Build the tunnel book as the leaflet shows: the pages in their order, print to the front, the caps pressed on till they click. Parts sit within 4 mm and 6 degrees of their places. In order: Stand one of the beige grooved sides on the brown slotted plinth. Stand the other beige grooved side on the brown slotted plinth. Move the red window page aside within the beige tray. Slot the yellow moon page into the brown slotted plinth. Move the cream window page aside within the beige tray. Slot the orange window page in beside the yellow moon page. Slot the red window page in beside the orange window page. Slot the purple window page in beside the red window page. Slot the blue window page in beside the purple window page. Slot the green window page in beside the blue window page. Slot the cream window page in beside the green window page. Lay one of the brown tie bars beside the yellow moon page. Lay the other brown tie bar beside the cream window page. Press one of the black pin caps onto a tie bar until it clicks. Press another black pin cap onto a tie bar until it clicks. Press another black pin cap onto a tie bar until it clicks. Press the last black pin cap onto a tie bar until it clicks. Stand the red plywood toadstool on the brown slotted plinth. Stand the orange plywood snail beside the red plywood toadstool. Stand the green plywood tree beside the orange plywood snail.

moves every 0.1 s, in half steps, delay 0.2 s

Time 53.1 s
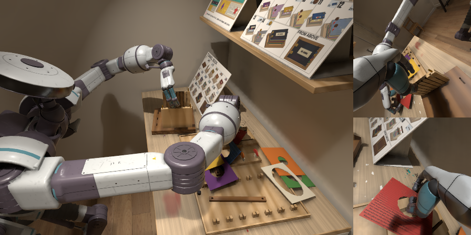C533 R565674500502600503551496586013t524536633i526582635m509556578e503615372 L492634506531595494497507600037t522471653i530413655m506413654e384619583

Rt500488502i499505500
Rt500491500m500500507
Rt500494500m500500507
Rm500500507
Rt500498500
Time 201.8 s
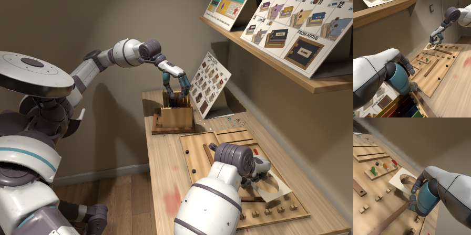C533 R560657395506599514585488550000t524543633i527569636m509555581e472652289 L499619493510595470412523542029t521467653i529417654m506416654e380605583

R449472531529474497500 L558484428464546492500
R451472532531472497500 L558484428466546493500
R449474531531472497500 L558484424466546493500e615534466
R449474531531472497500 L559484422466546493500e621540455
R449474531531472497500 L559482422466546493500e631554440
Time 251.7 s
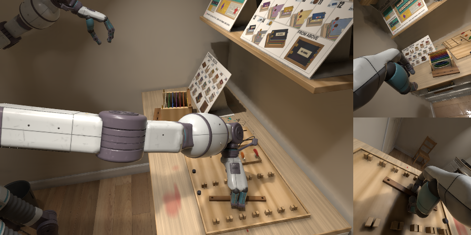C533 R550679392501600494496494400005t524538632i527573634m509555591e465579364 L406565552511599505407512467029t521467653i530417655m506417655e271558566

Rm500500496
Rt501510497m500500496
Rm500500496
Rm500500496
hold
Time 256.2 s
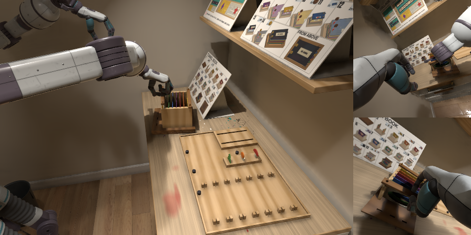C533 R477637529507600501600493502004t524540633i528573635m509555579e451549418 L406565552511599505407512467029t521467653i530417655m506417655e271558566

R504504501501508503500
R503508503501512503500e495526507
R501508503e499530502
R499506502500502500500e501524498
R500506500
R500508500
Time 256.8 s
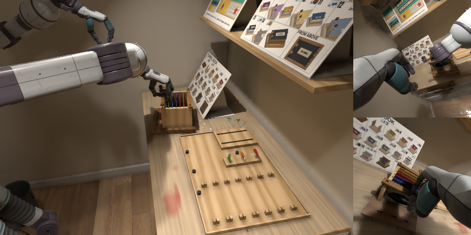C533 R477638529506600501600494496004t524540633i528573635m509555579e451554419 L406565552511599505407512467029t521467653i530417655m506417655e271558566

R498512499
R500500500t503510497m500501499
hold
L500498500
hold
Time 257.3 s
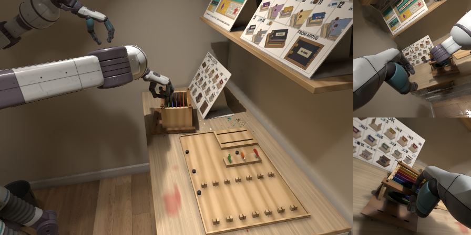C533 R478639529506600501600494495004t525540633i528573635m509556579e450555419 L406565552511599505407512467029t521467653i530417655m506417655e271557566

hold
hold
R500492500
R500486500
R500486500
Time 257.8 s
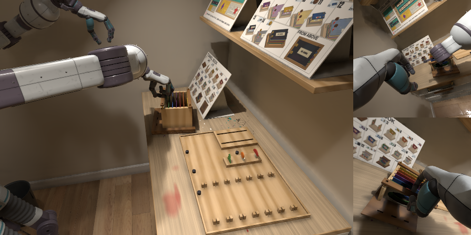C533 R477639529506600501600494496004t525540633i528573635m509556578e451555419 L406565552511599505407512467029t521467653i530417655m506417655e271558566

R498490499
hold
hold
hold
hold
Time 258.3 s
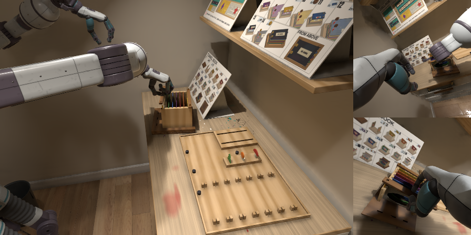C533 R477637529506600501600494495004t526540633i528573635m509556578e451554418 L406565552511599505407512467029t521467653i530417655m506417655e271557566

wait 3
R502502501502498501500
R502506501503494503500
R500510500504492506500
R500508500
R500506500
R500508500
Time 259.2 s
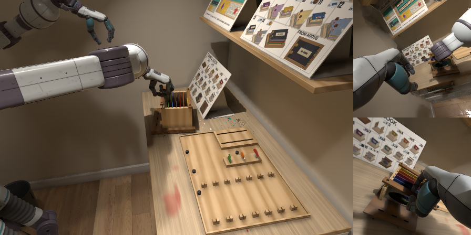C533 R478638529503600503600497499004t526540633i528573635m509556578e452555416 L406565552511599505407512467029t521467653i530417655m506417655e271558566

R498512499
R498512499
R500512500
R500510500
R500510500
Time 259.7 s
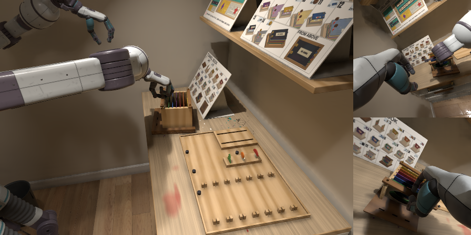C533 R477641529503600504600497499004t526540633i528573635m509556578e452557416 L406565552511599505407512467029t521467653i530417655m506417655e271557566

R500510500
R500512500
R500510500
R500506500
Re499494502
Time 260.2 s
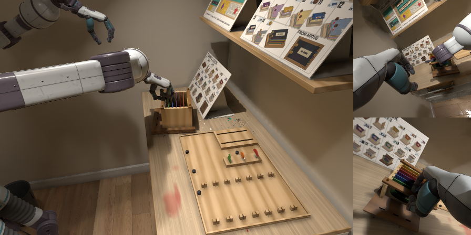C533 R477644529503600504600497499004t526540633i528573635m509556578e452558416 L406565552511599505407512467029t521467653i530417655m506417655e271558566

hold
R500500500
hold
hold
hold
hold
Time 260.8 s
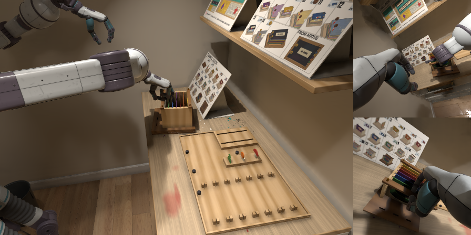C533 R477644529503600504600497499004t526540633i528573635m509556578e452558417 L406565552511599505407512467029t521467653i530417655m506417655e271558566

hold
Rt500506497i500494497
Rt500501499i500498499
Rt500499500i500501500
hold
Rt500499500i500501500
Ri500501500
Rt501496500i500504500
Rt500494500i499508500m500499505
Rm500498509
Rt499499500i499503500m500499510
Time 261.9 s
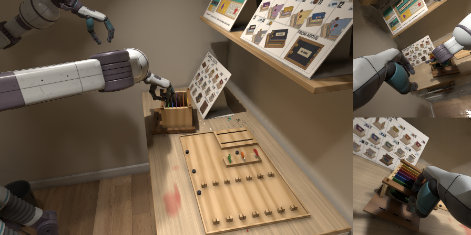C533 R477644529503600504600497499010t526536633i527577635m509556578e452558417 L406565552511599505407512467029t521467653i530417655m506417655e271558566

R502494501t499502500m500500508
R504474500500498500500m500500505
R515458489m500500504
R543460463498498499500i500498499m500500502
R569472439498496499500t500499500i499500500
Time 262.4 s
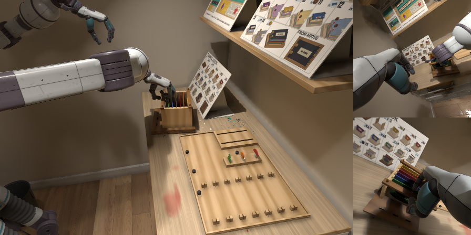C533 R478640529503600504600497500013t524534633i526582635m509554591e453555415 L406565552511599505407512467029t521467653i530417655m506417655e271557566

R588480425500496500500t499500500i500501500e538482420
R594490421500496500500t500501500i500501500e534484419
R592508418500494500500t500501500e531498422
R588526423500494500500e525510426
R588540425500496500500e521520435
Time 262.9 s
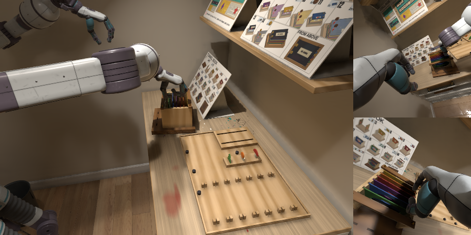C533 R499634511504600503600496504013t524535633i526582635m509554593e462551395 L406565552511599505407512467029t521467653i530417655m506417655e271557566

R585550426499496497500e516524442
R583556425499496497500e513528445
R586550429501496498500e510526448
R584554428500496500500e508528454
R583556427501496498500e506532457
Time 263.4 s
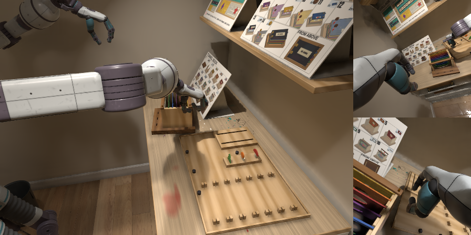C533 R523646491505600502599495508012t524535633i526582635m509554593e466558380 L406565552511599505407512467029t521467653i530417655m506417655e271557566

R583554427501496498500e503532460
R584554428501494498500e501532466
R584554428501494498500e500534474
R582556429501496498500e497538480
R578550434501496498500e496536488
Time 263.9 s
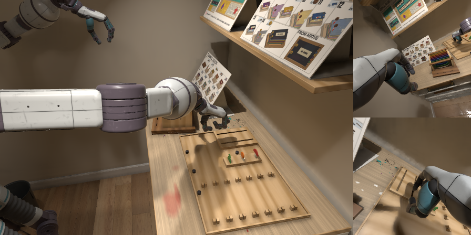C533 R546661471505600502599494513012t524535633i526582635m509554593e467566371 L406565552511599505407512467029t521467653i530417655m506417655e271557566

R568544441e496534494
R552532456501498496500e496528499
R532522474
R514508491
R503504499
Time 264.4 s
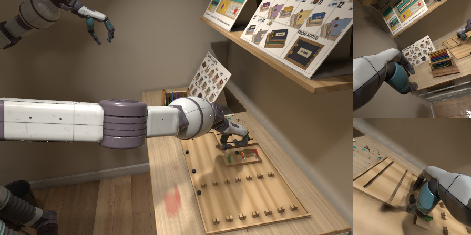C533 R564672456506600502598493516012t524535633i526582635m509554593e466574369 L406565552511599505407512467029t521467653i530417655m506417655e271557566

hold
hold
hold
hold
hold
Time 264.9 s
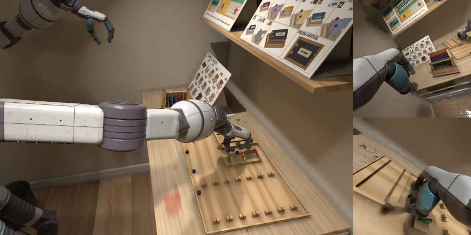C533 R565673455507600502598493516012t524535633i526582635m509554593e466575369 L406565552511599505407512467029t521467653i530417655m506417655e271557566

R498500499
R498504499
R498508499498500499500
R498510499
R500510500
R500512500
R500512500
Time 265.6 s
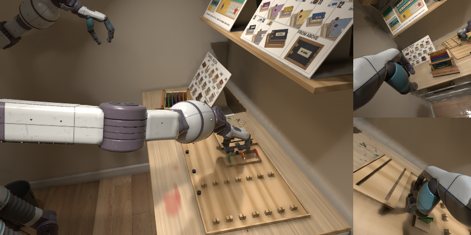C533 R565675455507600501598492516012t524535633i526582635m509554593e465576370 L406565552511599505407512467029t521467653i530417655m506417655e271557566

R501512498
R500512500
R500512500
R500508500
R500500500
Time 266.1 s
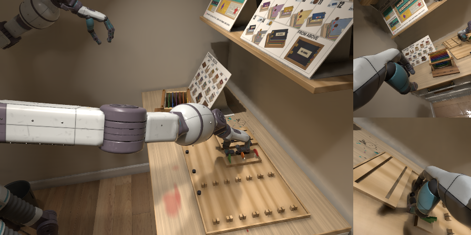C533 R564678455507600501598493516012t524535633i526582635m509554593e465578371 L406565552511599505407512467029t521467653i530417655m506417655e271557566

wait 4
Rt500499501
hold
Rt500503500i500497500
Rt500504500i500496501
Rt500504500i501496501
Ri501495500
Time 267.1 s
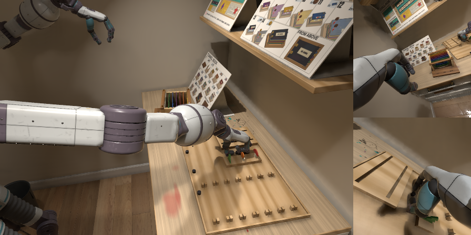C533 R564678455507600501598493516011t524536633i526580635m509554593e465578371 L406565552511599505407512467029t521467653i530417655m506417655e271557566

Ri501495500
Rt500501500i500495500
Rt500503500i500495500
Rt500504500i501495500
Rt500502499i500498499
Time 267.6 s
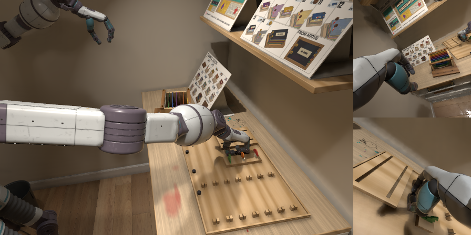C533 R564678455507600501598492516004t524540633i527573636m509554593e465578371 L406565552511599505407512467029t521467653i530417655m506417655e271557566

Rt501505497i501495496m500500497
Rt501509495i502491494m500499496
hold
Rt501510496i502490496m500500496
R500486500m500500496
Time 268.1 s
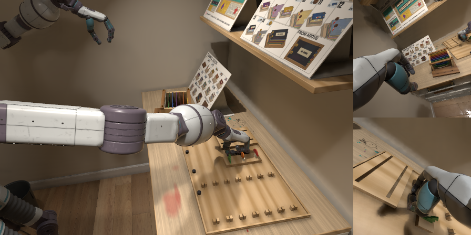C533 R565678455507600501598493516001t524541632i528571635m509554589e465578371 L406565552511599505407512467029t521467653i530417655m506417655e271557566

R500468500m500500496
R493454508m500500496
R479450520
R457448543m500500496e509460495
R438448564e506458507
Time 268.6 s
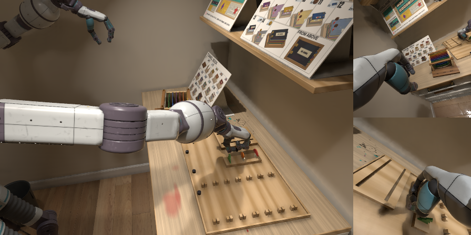C533 R563671456508600502598492516000t524541633i528571635m509554583e466573368 L406565552511599505407512467029t521467653i530417655m506417655e271557566

R428450575e502464516
R425446576m500501498e500466522
R425446576e500466528
R425448576e499468536
R425450576e495472539
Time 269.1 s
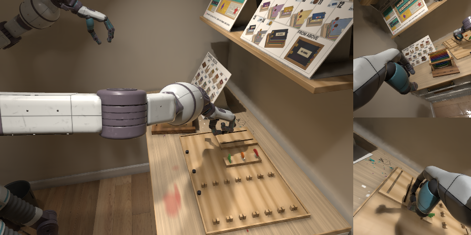C533 R546656474508600502598492516001t524541633i528571635m509555579e467563371 L406565552511599505407512467029t521467653i530417655m506417655e271557566

R426448578e494472543
R424448578e492472546
R425452576e491474550
R433448572e489472549
R436456565e487476549
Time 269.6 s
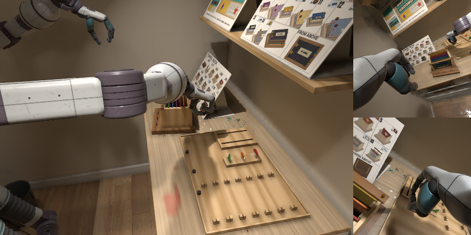C533 R525643494508600502598492516001t524541633i528571636m509555579e465555383 L406565552511599505407512467029t521467653i530417655m506417655e271558566

R455480544
R478504523
R493518506
R502508501
hold
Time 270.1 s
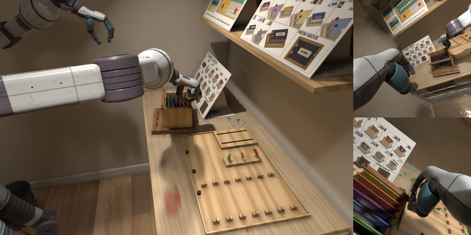C533 R513637507507600501598493516001t524541633i528571636m509555579e463554391 L405565552511599505407512467029t521467653i530417655m506417655e271558566

hold
hold
hold
hold
hold
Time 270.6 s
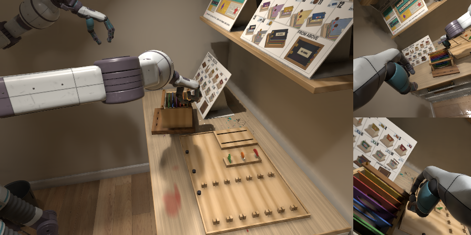C533 R513637507507600501598493516001t524541633i528571636m509555579e463554391 L405565552511599505407512467029t521467653i530417655m506417655e271557566

R500502500t503510496m500501500
R499504504498500495500
R500506506495500491500
hold
R499504502
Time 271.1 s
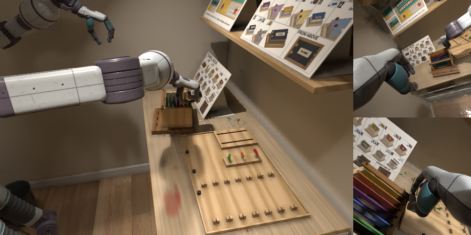C533 R513638507510600500598491517001t525541633i528571636m509556579e463554393 L406565552511599505407512467029t521467653i530417655m506417655e271557566

R501508498
R501512498
R501512498
R500516500
R500520500
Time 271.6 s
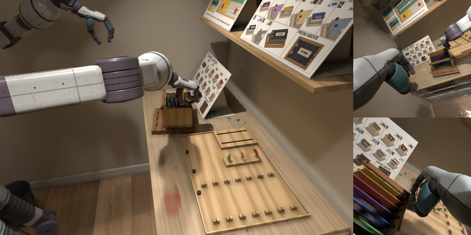C533 R513639507511599499598489517002t525541633i528571635m509556579e462555393 L405565552511599505407512467029t521467653i530417655m506417655e271557566

R500524500
R500518500
R501516498
R501522498e498504506
R500500500e500498500
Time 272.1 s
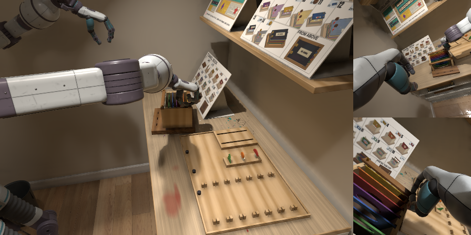C533 R513641507511599499598489516000t525542632i528570635m509556579e462557394 L405565552511599505407512467029t521467653i530417655m506417655e271557566

hold
hold
hold
hold
hold
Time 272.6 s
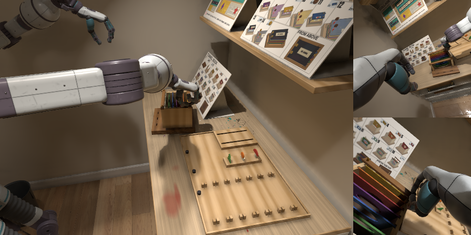C533 R513641507511599499598489517000t525543632i528571635m509556579e462556394 L406565552511599505407512467029t521467653i530417655m506417655e271557566

Rt501508497
Rt500504499i500495498
Rt501500500i500499500
Rt500499500i500501500
hold
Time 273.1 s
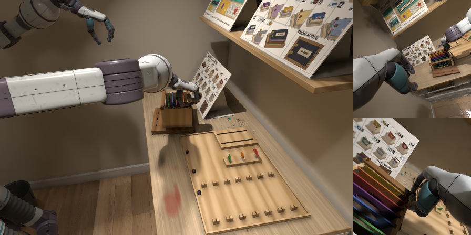C533 R513641507511599499598489517001t525542632i528571635m509556579e462556394 L406565552511599505407512467029t521467653i530417655m506417655e271557566

Rt500499500i500501500
Rt500499500i500502500
Rt500495500i499506500m500500501
Rt500493501i499510500m500499507
Rt499492502i498507500m500500507
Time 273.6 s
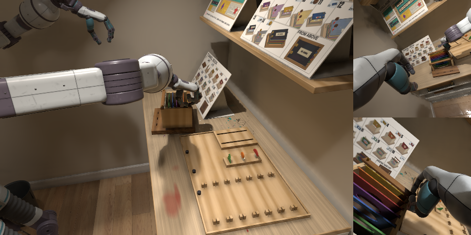C533 R513641507511599499598489517004t525540632i528573635m509556579e462556394 L406565552511599505407512467029t521467653i530417655m506417655e271557566

Rt499496501i499502500m500500507
R500494500t499501500m500500507
R500482500t500501500m500499507
R501476498t500504500i500497500
R499478497t500505500i500495500
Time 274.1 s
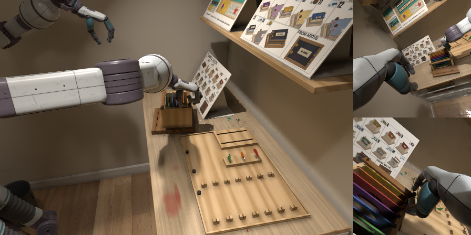C533 R513640507511599499598489517014t524534633i526580635m509555590e462556393 L406565552511599505407512467029t521467653i530417655m506417655e271557566

R497488497
Ri501495500
R500500500t500502500i501495500
Ri501495500
Rt500503500i500495500
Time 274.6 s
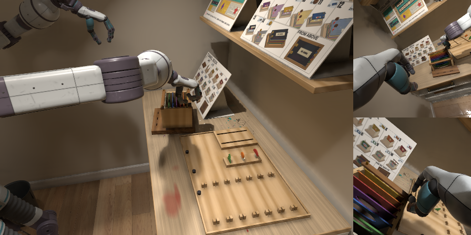C533 R513636507511599499598489517005t524539633i527574635m509554593e463554392 L406565552511599505407512467029t521467653i530417655m506417655e271557566

Rt500504500i500495500
Rt500505500i500495500
Rt500505500
Rt500505500i500498500
R500504500t500505500
